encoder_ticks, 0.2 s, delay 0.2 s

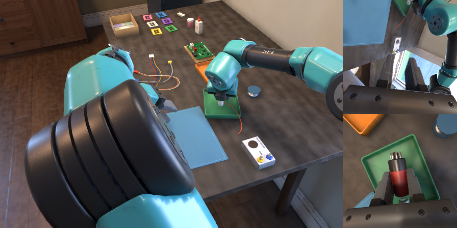R joints -5 73 38 130 -55 65, 886 -150 56, 39 -32 -86, -64 -77 0, 27. L joints -3 46 73 38 59 -14, 727 124 215, 9 -79 -61, 1 -61 79, 24. Camera 222 302 708, 68 -26 -69, -39 -92 -4
1996,2880,2484,3526,1421,2784,27,2018,2570,2878,2475,2725,1887,24

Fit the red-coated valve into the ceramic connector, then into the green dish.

2000,2898,2477,3520,1431,2791,0,2018,2570,2878,2475,2725,1887,24
